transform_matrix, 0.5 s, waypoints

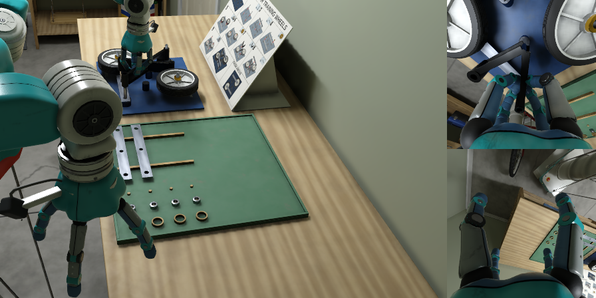R 460 -210 1175, -1 0 -100, -7 100 0, 126, tips 0 -73 123, 72 0 123, 0 72 123, -72 0 123. L 228 609 948, -7 0 -100, 86 51 -6, 3, tips 0 9 120, 7 0 121, 0 -8 121, -8 0 121. Base. Camera 666 -617 1677, -10 79 -61, 98 19 9
right matrix: -0.998 -0.070 -0.005 0.460 -0.070 0.998 -0.003 -0.210 0.006 -0.002 -1.000 1.175; gripper: 0.126; thumb: 0.000 -0.073 0.123; index: 0.072 0.000 0.123; middle: 0.000 0.072 0.123; ring: -0.072 0.000 0.123
left matrix: -0.507 0.859 -0.069 0.228 0.861 0.508 -0.004 0.609 0.031 -0.061 -0.998 0.948; gripper: 0.003; thumb: 0.000 0.009 0.120; index: 0.007 0.000 0.121; middle: 0.000 -0.008 0.121; ring: -0.008 0.000 0.121
base: 0.000 0.000 0.000

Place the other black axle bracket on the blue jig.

right matrix: -0.998 -0.070 -0.006 0.460 -0.070 0.998 -0.003 -0.210 0.006 -0.002 -1.000 1.175
left matrix: -0.505 0.861 -0.068 0.228 0.863 0.506 -0.003 0.610 0.032 -0.060 -0.998 0.917; gripper: 0.000; thumb: -0.001 0.003 0.117; index: -0.019 -0.008 0.099; middle: -0.004 0.018 0.099; ring: 0.017 -0.009 0.101
